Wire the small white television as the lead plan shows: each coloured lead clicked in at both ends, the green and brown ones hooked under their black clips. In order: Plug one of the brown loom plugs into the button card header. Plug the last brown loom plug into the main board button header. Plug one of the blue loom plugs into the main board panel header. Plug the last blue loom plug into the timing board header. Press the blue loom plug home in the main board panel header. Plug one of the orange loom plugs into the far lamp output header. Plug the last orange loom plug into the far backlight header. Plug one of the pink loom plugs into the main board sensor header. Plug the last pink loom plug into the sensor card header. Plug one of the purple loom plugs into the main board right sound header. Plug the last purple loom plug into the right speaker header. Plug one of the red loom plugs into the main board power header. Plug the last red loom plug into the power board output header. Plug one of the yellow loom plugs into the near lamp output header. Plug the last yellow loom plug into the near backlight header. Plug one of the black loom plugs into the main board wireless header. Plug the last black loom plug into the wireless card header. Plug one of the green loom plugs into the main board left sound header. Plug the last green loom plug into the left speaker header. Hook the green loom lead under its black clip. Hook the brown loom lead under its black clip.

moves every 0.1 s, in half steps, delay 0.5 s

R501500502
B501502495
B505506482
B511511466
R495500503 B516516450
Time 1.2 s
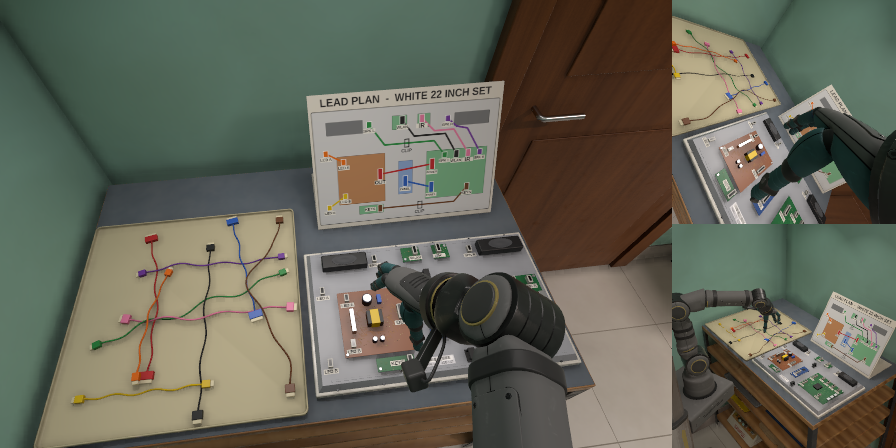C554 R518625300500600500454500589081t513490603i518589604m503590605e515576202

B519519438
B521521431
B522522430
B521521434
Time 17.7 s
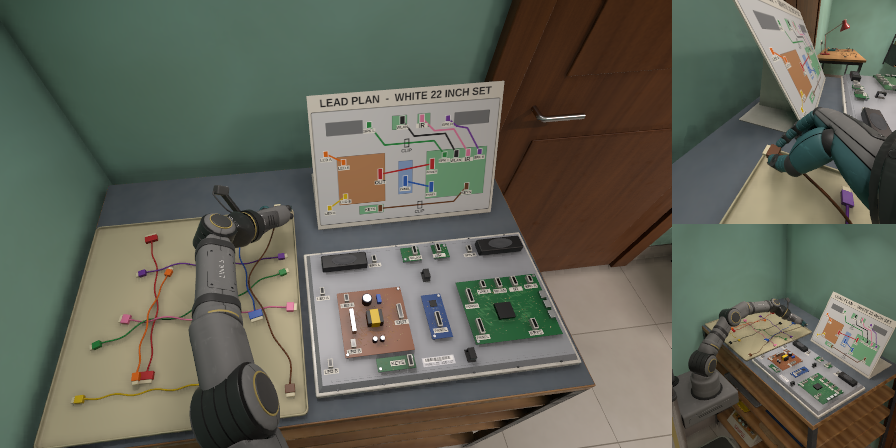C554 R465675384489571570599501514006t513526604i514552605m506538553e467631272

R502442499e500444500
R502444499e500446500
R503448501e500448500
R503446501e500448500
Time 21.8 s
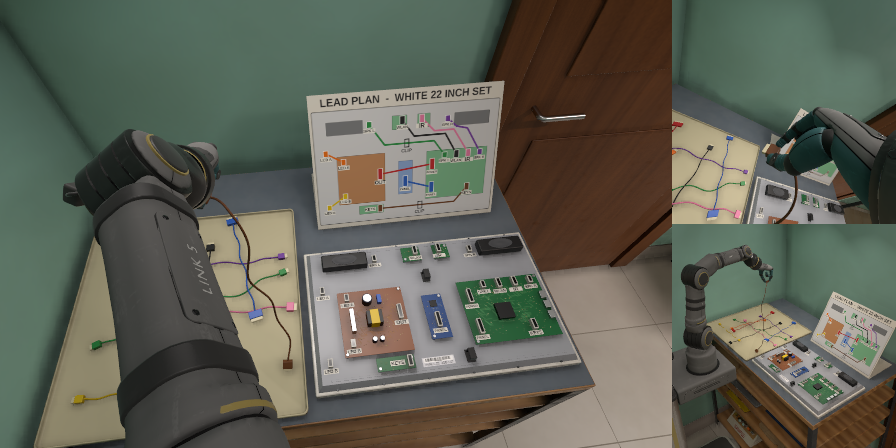C554 R454597328488599512513490599006t514526604i514552606m506537552e496559227

R525424499497490495500
R519446500498492497500
Rt502512496i501487495
R506490501
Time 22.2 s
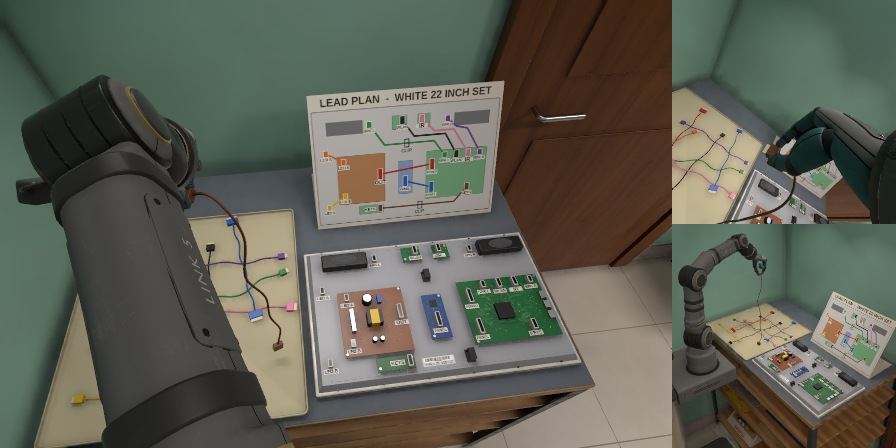C554 R454586321494600505497495600006t513526604i514552606m506537552e497558225

hold
hold
hold
hold
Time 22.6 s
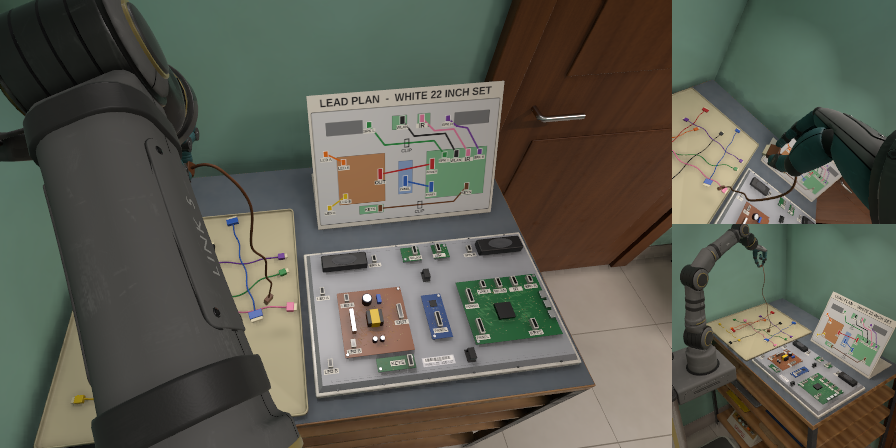C554 R458575320496600503491497600006t512526604i514552606m506537552e496559227

hold
R502500503
hold
hold
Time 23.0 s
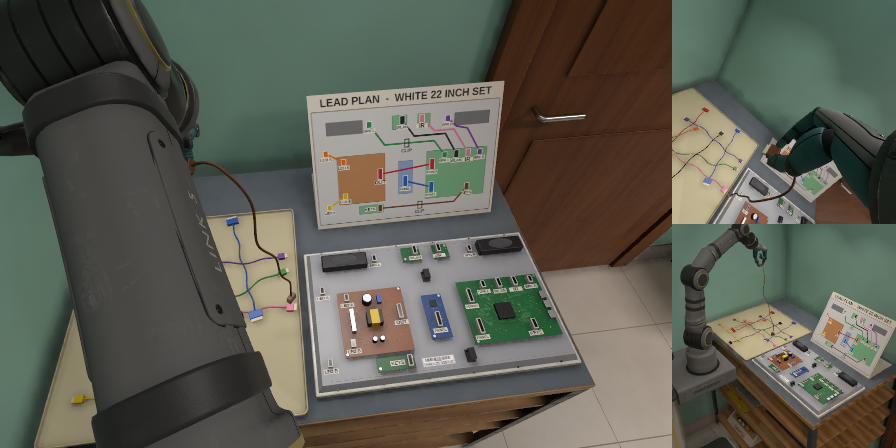C554 R458574320496600503490497599006t513526604i513551605m506537552e496559228

R501500502
hold
hold
hold
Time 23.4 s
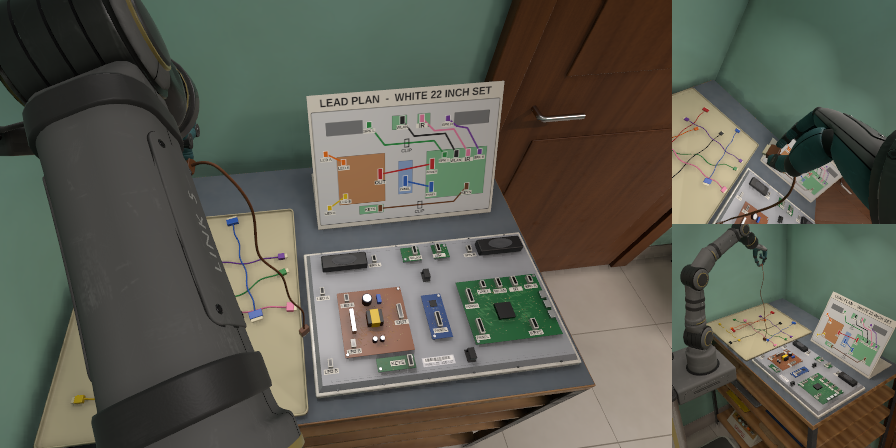C554 R458574321496600503491497599006t513526604i513551605m506537552e496559228

hold
hold
hold
hold
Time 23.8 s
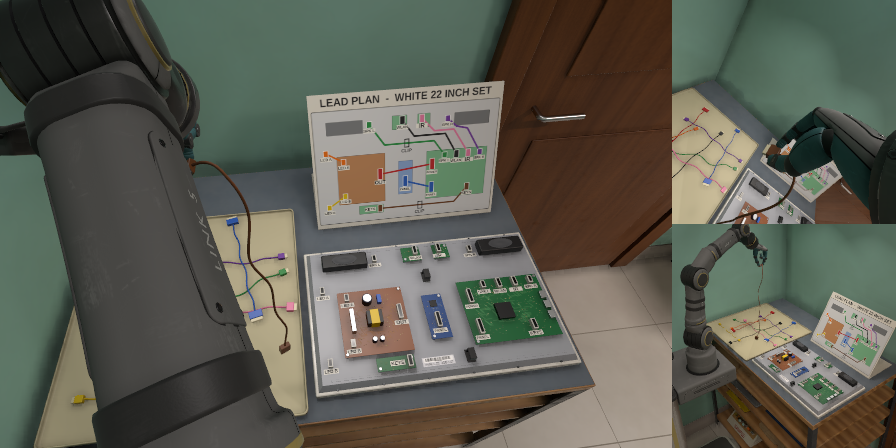C554 R458574321496600503491497599006t513526604i513551605m506537552e496559228

hold
hold
hold
hold
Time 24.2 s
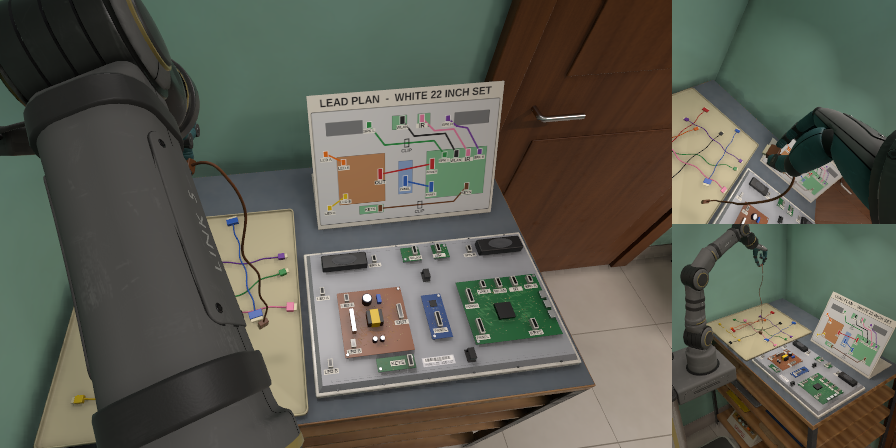C554 R458574321496600503491497599006t513526604i513551605m506537552e496559228

hold
hold
hold
hold
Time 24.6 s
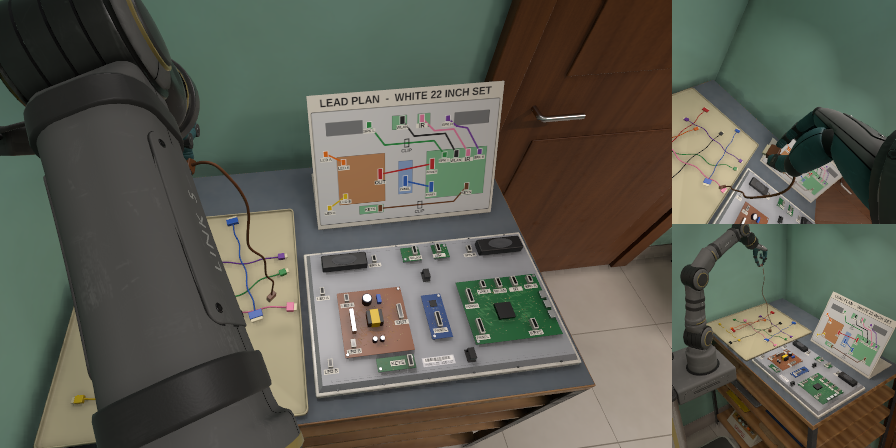C554 R458574321496600503491497599006t513526604i513551605m506537552e496559228

hold
hold
hold
hold
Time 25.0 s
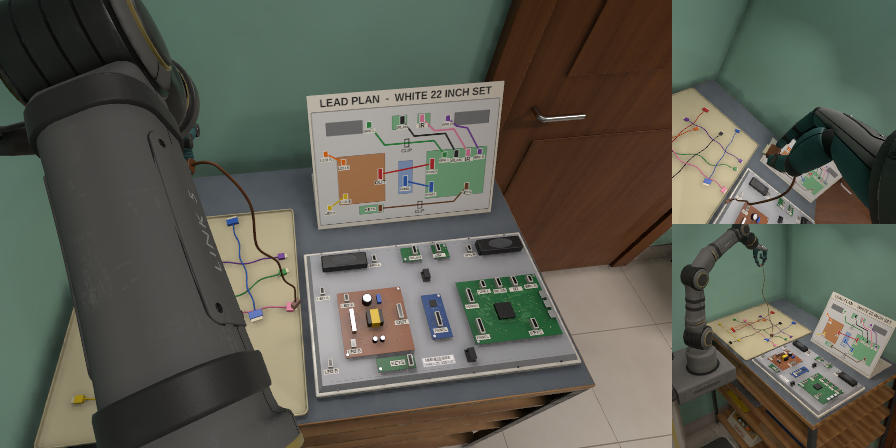C554 R458574321496600503491497599006t513526604i513551605m506537552e496559228

hold
hold
hold
hold
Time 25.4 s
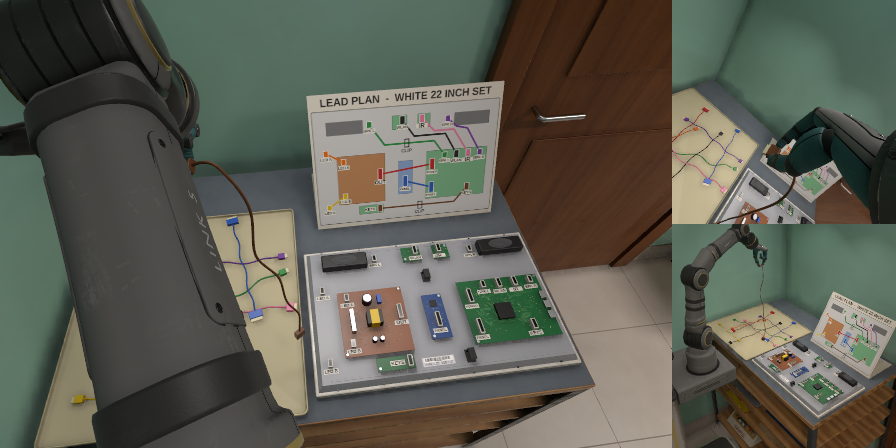C554 R458574321496600503491497599006t513526604i513551605m506537552e496559228

hold
hold
hold
hold
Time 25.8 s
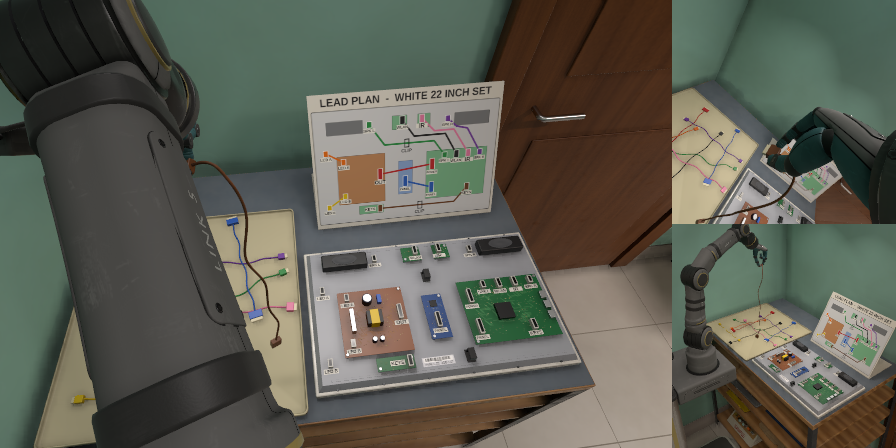C554 R458574321496600503491497599006t513526604i513551605m506537552e496559228

hold
hold
hold
hold
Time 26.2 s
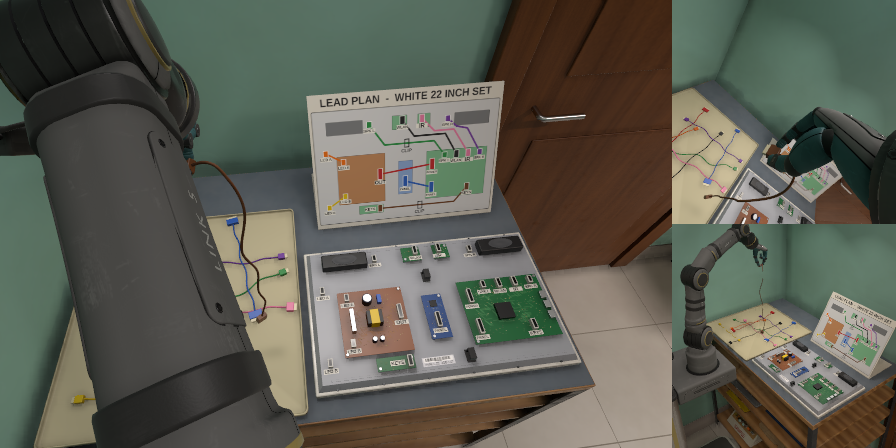C554 R458574321496600503491497599006t513526604i513551605m506537552e496559228

hold
hold
hold
hold
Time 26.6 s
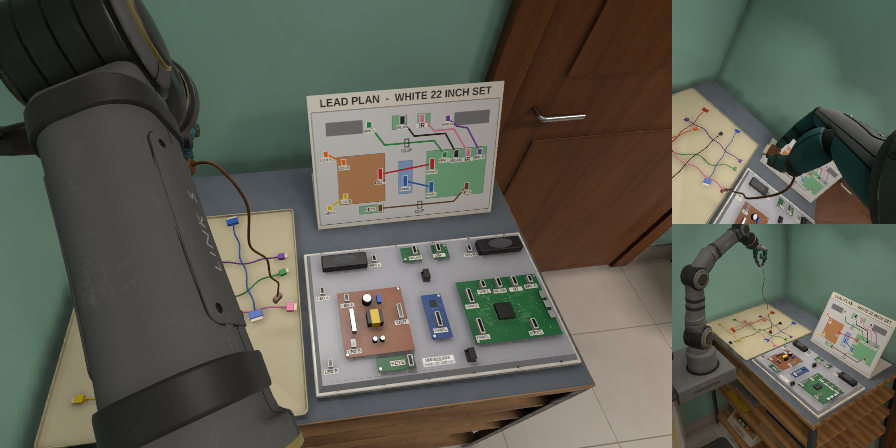C554 R458574321496600503491497599006t513526604i513551605m506537552e496559228

hold
hold
hold
hold
